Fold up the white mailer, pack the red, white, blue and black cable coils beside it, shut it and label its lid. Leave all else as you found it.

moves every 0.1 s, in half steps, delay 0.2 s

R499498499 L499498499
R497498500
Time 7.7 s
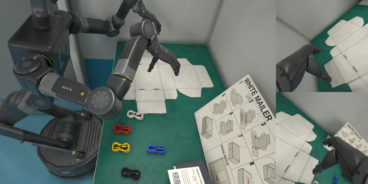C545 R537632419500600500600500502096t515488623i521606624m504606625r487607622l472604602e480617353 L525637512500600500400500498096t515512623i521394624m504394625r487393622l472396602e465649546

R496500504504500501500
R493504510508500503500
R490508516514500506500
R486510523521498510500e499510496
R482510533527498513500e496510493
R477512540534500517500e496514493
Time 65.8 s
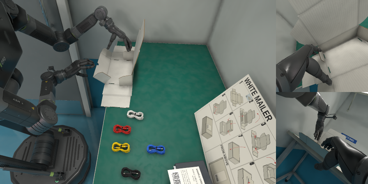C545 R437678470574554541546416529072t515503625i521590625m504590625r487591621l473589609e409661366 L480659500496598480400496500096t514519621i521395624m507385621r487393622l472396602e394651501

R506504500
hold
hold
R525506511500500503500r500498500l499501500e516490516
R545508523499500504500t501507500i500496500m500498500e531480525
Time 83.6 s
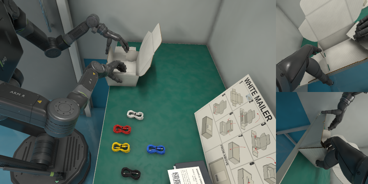C545 R486669446562577514499482598056t515517624i516590625m502585626r488572622l473575609e449620339 L478664499517597481401516496096t515520620i521395625m505388624r487393622l472396602e380659497

R496552479
R494556480484502507500
R496564482480504508500
R496574482479506510500
R496584482476508510500
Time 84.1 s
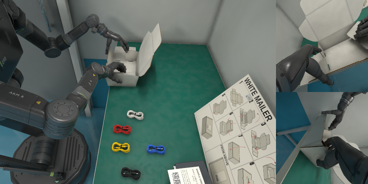C545 R486669446561577515498482598056t514519624i515592624m501587625r487574622l473575609e449620338 L478664499517597481401516496096t515520620i521395625m505388624r487393622l472396602e380659497

R506502500500500500500
R507502499r501498499
hold
hold
hold
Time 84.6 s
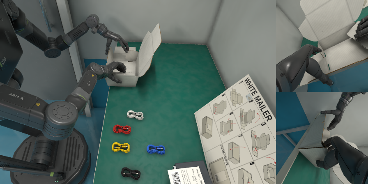C545 R486669446563576517499479598055t516515624i518588625m503582625r488572622l473575609e448622338 L478664499517597480401516496096t515520620i521395625m505388624r487393622l472396602e380659497

hold
hold
R500516494494502503500i502488500m501496500
R499544490487504504500
R496576487479508507500
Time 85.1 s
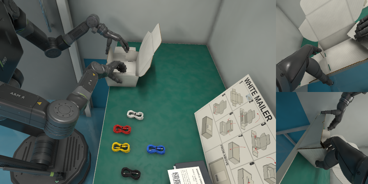C545 R486668446562577515499481598055t516514624i518587625m503581625r487573621l473575609e449621339 L478664499517597481401516496096t515520620i521395625m505388624r487393622l472396602e380659497

R496608482472510511500m501495500
R497630477467512513500
R507504501500500500500t504509500r501500500
Ri502487500m505487500r502499500
R510490501503500500500t504512500i501488500 L506500500
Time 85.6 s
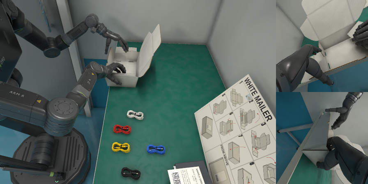C545 R485672447562578510502486599060t511512624i520586625m499588624r485579621l473575609e448622342 L477664499517597481401517496096t515520620i521395625m505388624r487393622l472396602e380659497

hold
hold
Rt501516499i499488500m502490500r500499500 Lt500502499i501497499m499495499r499494498l499498499
Rt501517498i499487499 Lt499507496
Rt500518498 Lm499495498r499494498
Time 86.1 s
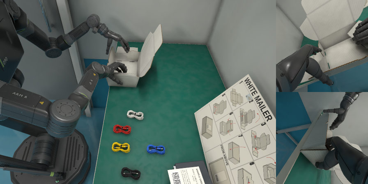C545 R487671447562577512502484599061t514510624i522585626m502586625r487578621l473575609e448622341 L479664499517597481401516496096t515520620i521395625m505388624r487393622l472396602e380659497

Rt500519498i499486499m502489499r500499500 Lt499506497i500498499m500496499r500494498l499498499
Lt500502499i500498499r500494498
Rr500499500 Lr500496498l499498499
Lt500502499l499498499
Rr500499500 Lt500501500
